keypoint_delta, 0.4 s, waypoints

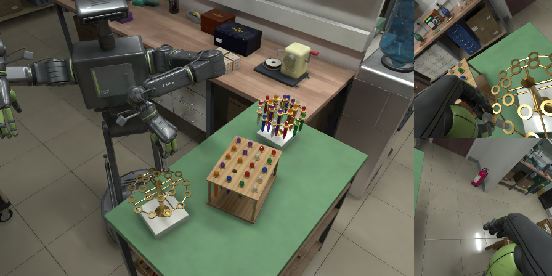R -595 653 776, 0 100 1, 25 1 -97, 96, tips 15 -12 123, 21 106 124, 4 106 125, -13 107 122, -28 104 102. L -147 820 801, 0 100 0, -85 0 52, 10, tips 15 -32 124, 24 -57 126, 6 -57 125, -10 -42 59, -22 -40 54. Base. Camera 1067, 0 68 73, 100 0 0

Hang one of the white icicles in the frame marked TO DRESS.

R500500500500500500500500500 L499545501509500495492500506t501494498i499506498m500502499r500500500l500500500 B500500500
